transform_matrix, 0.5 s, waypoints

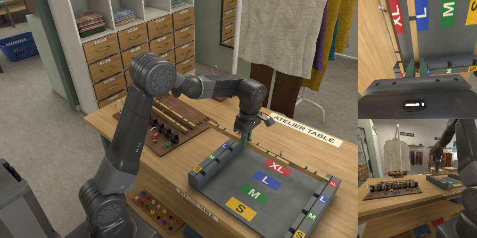R 580 -212 116, 0 1 -100, -100 9 0, 11. Base. Camera -177 -564 834, 59 54 -59, 65 -76 -5
matrix: -0.090 -0.996 0.000 0.580 -0.996 0.090 0.007 -0.212 -0.007 0.000 -1.000 0.116; gripper: 0.011
base: 0.000 0.000 0.000

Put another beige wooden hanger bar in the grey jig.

matrix: -0.071 -0.998 0.000 0.554 -0.998 0.071 0.002 -0.313 -0.002 0.000 -1.000 0.111; gripper: 0.000
